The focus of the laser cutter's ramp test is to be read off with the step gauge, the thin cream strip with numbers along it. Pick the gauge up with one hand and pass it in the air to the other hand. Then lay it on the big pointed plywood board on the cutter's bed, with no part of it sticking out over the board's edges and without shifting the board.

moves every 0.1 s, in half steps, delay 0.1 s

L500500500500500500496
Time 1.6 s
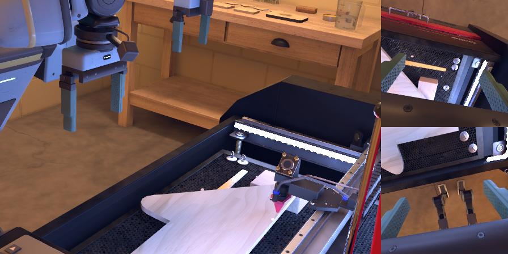C522 R466589465499600500448499415110e404550423 L507580574500600500552500585110e460547631

L504508496500502500500
L512520490500504500495
L520534485500514500500
L525542481500524500495
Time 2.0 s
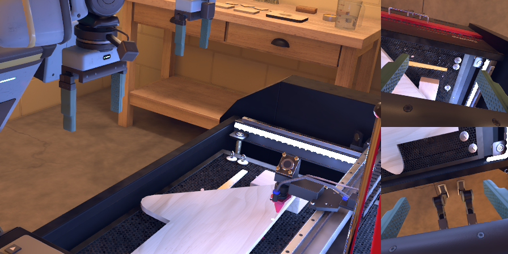C522 R466589465499600500448499415110e404550423 L509583573500600501554500584101e461547630

L527544479500532500500
L527542479500536500495
L525542479498536500500
L525542479498536500495
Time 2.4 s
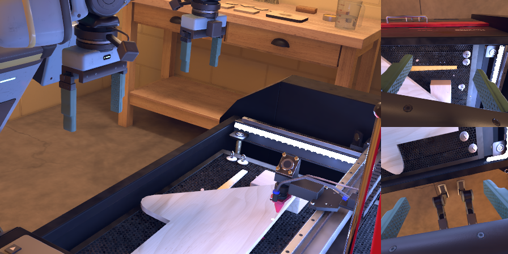C522 R466589465499600500448499415110e404550423 L514592568499600501573500568091e466548627

L525542481500536498500
L525542481500536498495
L525542481498536500500
L527542481498536500495
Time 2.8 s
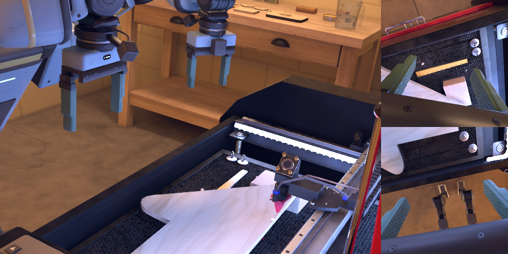C522 R466589465499600500448499415110e404550423 L520602564500600501589500546081e471550623

L527542479500536500500
L525542479500536500495
L523540479500536498500
L525542481498536498495
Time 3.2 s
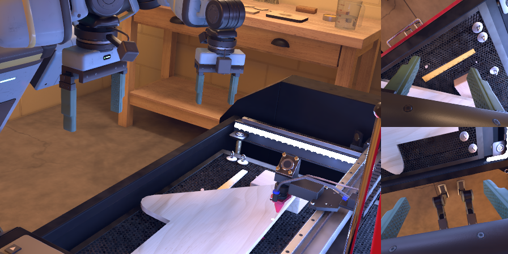C522 R466589465499600500448499415110e404550423 L526611560499600501598500520071e476552618

L525542481498536500500
L525542481500536500495
L525542479500536498500
L525542479498536498500
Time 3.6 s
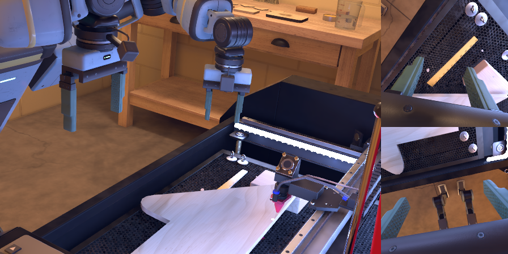C522 R466589465499600500448499415110e404550423 L531620556500600500600500492061e480555613

L525542481498536500500
L525542481500536500500
L525542479500534500500
L525540479500534500500
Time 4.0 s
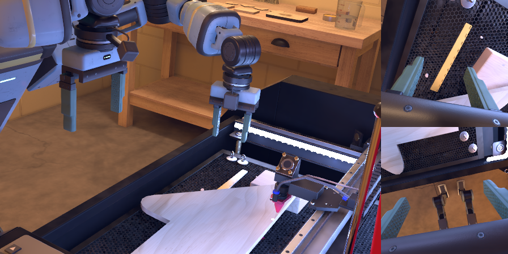C522 R466589465499600500448499415110e404550423 L537629551500600500594500465061e485559607

L523538483498526498500
L518532485498516498500
L512520490500508500500
L506508494
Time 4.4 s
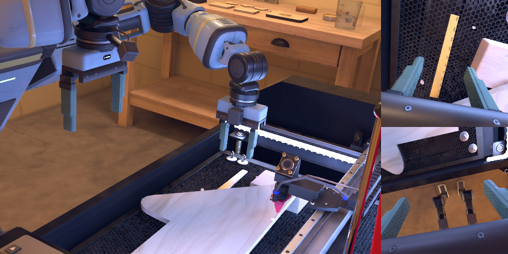C522 R466589465499600500448499415110e404550423 L541637548500600500586500450061e489563601

hold
L500500502
hold
hold
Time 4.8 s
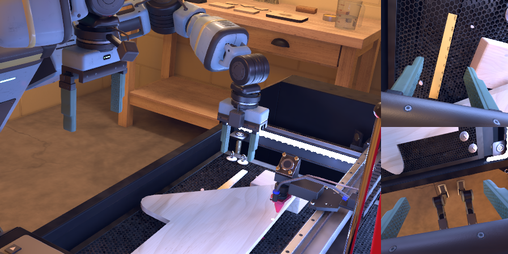C522 R466589465499600500448499415110e404550423 L542637547499600500586501449061e489563599

L500516502500498498471
L500534504
L500556506502498498500
L502568504
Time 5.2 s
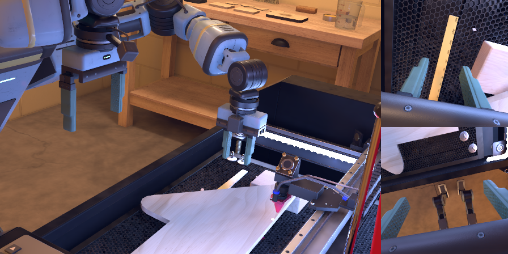C522 R466589465499600500448499415110e404550423 L542642548501600500587500450040e490565600

L500558500
L500540500
L500524500
L500516502
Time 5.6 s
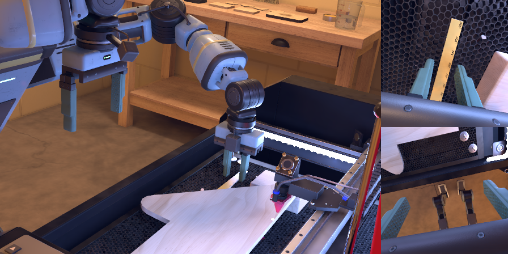C522 R466589465499600500448499415110e404550423 L542654548501600501587500450032e491569598

hold
L500502500
hold
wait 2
L500500500500500500468
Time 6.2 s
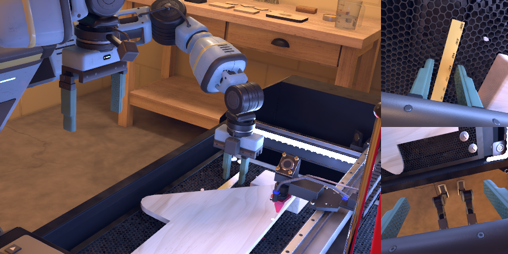C522 R466589465499600500448499415110e404550423 L542655548501600501587500450032e492570598

hold
hold
hold
hold
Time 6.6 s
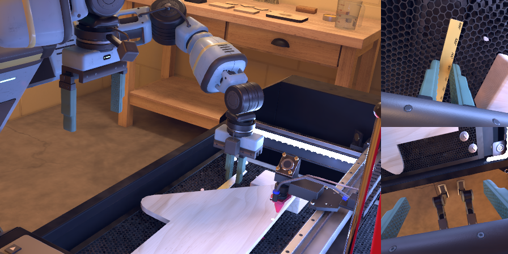C522 R466589465499600500448499415110e404550423 L542655548501600501587500450017e492570598

hold
R506508512500498500495 L500488502
R511516524500494498486 L500472506
R517524537500484494500 L498450510
R521528545498476490490 L496432512500502500500
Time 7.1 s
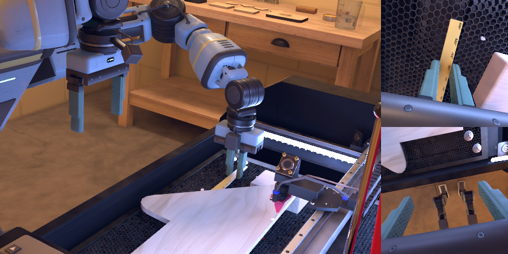C522 R468591468501600500451500413096e405551424 L542651549501600501587500450017e491569599

R522532549498470488500 L488426502500510500500
R524532551498468488491 L480432489500520500500
R524532549500468488500 L471448471500528500500
R524534551500468488491 L465466459500530502500
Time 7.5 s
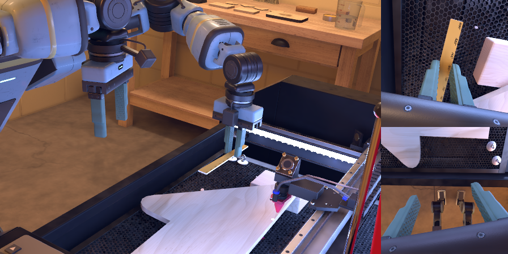C522 R473598479509600500472502404077e410554428 L538636548502600501581499442017e488563603

R524532549498468488500e519514521 L461480453502532502500
R522532551498468488490e519512523 L462486449500532500500
R522532551500468488500e519514523 L462488447498532500500
R524532551500468488492e519518523 L462492449498532502500
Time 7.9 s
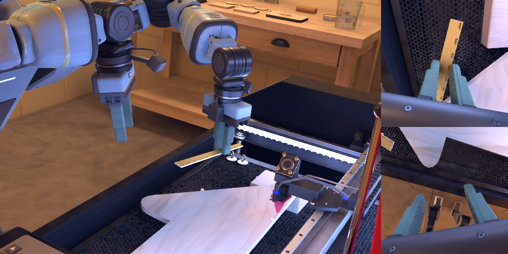C522 R478605490517598502496503400058e415558432 L530631538501600501565500424017e488559599

R524532551498468488500e521522525 L462492449500532502500
R524532551498468488500 L464492449500532500500
R522530549500468488500 L464492451498530500500
R521528545500472488500 L467494457498526502500
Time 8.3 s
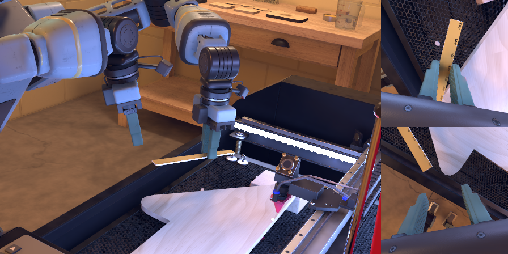C522 R483612501525597507521501402050e419563438 L522630526501600500544500410017e488557593

R517524539500480492500 L473496465500518502500
R511518530500490496500 L481496473500510500500
R506510514500496498500 L490498488
R502504504
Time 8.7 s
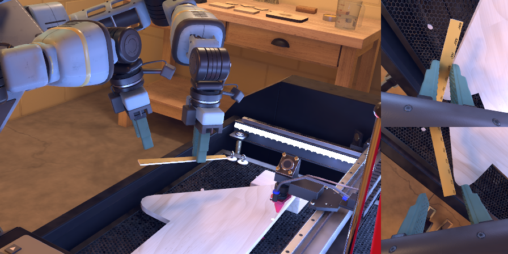C522 R486617508528595510534500406050e423567442 L517629519500600500533500406017e489556588

L500500500
hold
hold
R500510496
R500522492500502502494
